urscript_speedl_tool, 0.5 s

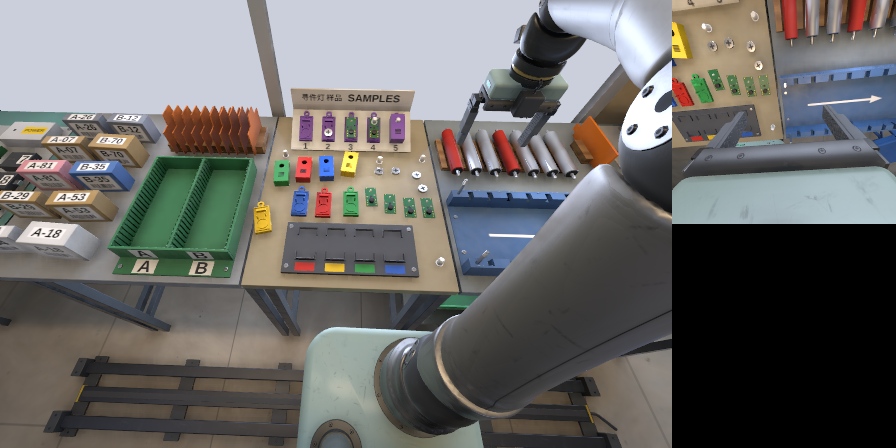R 303 360 430, 0 100 0, 100 0 -5, 110. Camera 587, 0 84 54, 100 0 0

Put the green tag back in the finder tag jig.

speedl(in_tool([0.000, 0.000, 0.094, 0.00, 0.00, 0.00]), a=5)
rq_move(0)
